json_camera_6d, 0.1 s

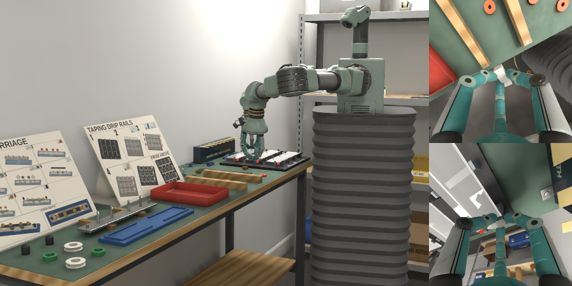R 186 15 2856, 7 99 15, -4 -15 99, 16, tips 0 -15 145, 13 8 145, -15 9 145. L 148 47 2143, -4 96 28, 46 -23 86, 16, tips 0 19 147, 11 -8 146, -12 -9 145. Base. Camera 505, 0 -99 -16
{"right": {"position": [0.186, 0.015, 2.856], "rotation": [-0.997, 0.077, -0.032, -0.043, -0.147, 0.988], "gripper": 0.016, "thumb": [0.000, -0.015, 0.145], "index": [0.013, 0.008, 0.145], "middle": [-0.015, 0.009, 0.145]}, "left": {"position": [0.148, 0.047, 2.143], "rotation": [-0.887, -0.166, 0.431, 0.459, -0.229, 0.858], "gripper": 0.016, "thumb": [0.000, 0.019, 0.147], "index": [0.011, -0.008, 0.146], "middle": [-0.012, -0.009, 0.145]}, "base": [0.000, 0.000, 0.000]}

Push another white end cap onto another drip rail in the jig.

{"right": {"position": [0.186, 0.015, 2.856], "rotation": [-0.997, 0.075, -0.031, -0.041, -0.145, 0.989], "gripper": 0.017, "thumb": [0.000, -0.017, 0.145], "index": [0.015, 0.009, 0.145], "middle": [-0.016, 0.009, 0.145]}, "left": {"position": [0.148, 0.047, 2.143], "rotation": [-0.887, -0.166, 0.430, 0.459, -0.230, 0.858], "gripper": 0.000, "thumb": [0.000, 0.011, 0.144], "index": [0.010, -0.002, 0.144], "middle": [-0.013, -0.004, 0.144]}, "base": [0.000, 0.000, 0.000]}
